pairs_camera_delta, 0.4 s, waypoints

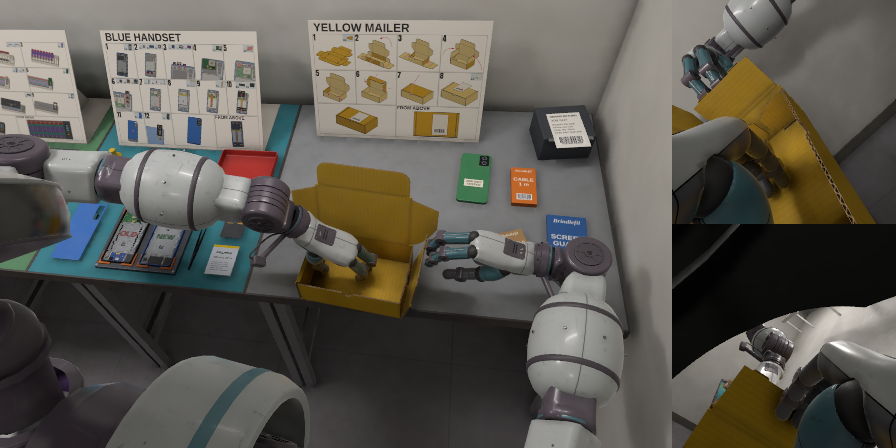R 209 82 1041, -69 25 68, -67 -57 -48, 37, tips 21 30 153, 30 86 155, 6 88 154. L 13 98 1136, 16 45 88, -97 -12 23, 58, tips 22 -19 154, 30 -97 155, 6 -98 155. Base. Camera 986, -10 -60 -79

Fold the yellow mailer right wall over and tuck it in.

R: position x=-48 y=-2 z=+22 rotation rx=+0.4 ry=-0.2 rz=+0.7 grip=+12 thumb thumb_x=+0 thumb_y=-3 thumb_z=+0 index index_x=+0 index_y=+3 index_z=+0 middle middle_x=-1 middle_y=+6 middle_z=+0 | L: position x=+0 y=+8 z=+11 rotation rx=+0.0 ry=-0.6 rz=+0.4 grip=+8 thumb thumb_x=+2 thumb_y=+3 thumb_z=+0 index index_x=+2 index_y=-9 index_z=+1 middle middle_x=+0 middle_y=+0 middle_z=+0 | base forward=+0 left=+0 turn_left=+0.0
